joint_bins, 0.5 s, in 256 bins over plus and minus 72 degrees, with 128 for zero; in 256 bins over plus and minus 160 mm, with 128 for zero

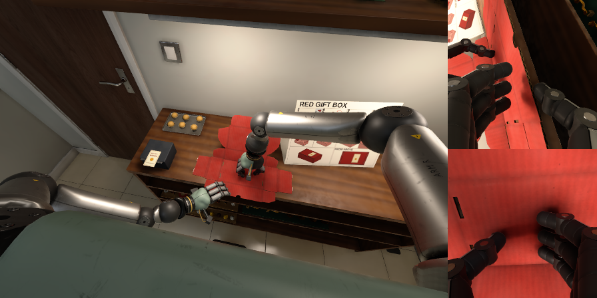R joints 82 12 -111 87 -66 -8 75, 492 -31 20, 3 0 -100, 0 100 0, 36, tips 0 -28 145, 23 24 145, 0 25 146, -23 25 146. L joints 31 56 -107 114 33 -9 37, 376 68 13, 59 -70 -42, -27 32 -91, 24, tips 0 21 144, 23 -20 147, 0 -20 147, -23 -20 147. Torso joints 841. Base. Head 11 55. Camera 123 15 707, 56 11 -82, 19 -98 0

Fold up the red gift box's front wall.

128 128 128 128 128 128 128 45 128 128 128 128 128 128 128 128 129 128 129 128 129 128 129 129 127 127 128 50 128 129 128 128 126 128 128 126 128 128 126 128 128 128 128 128 128 128
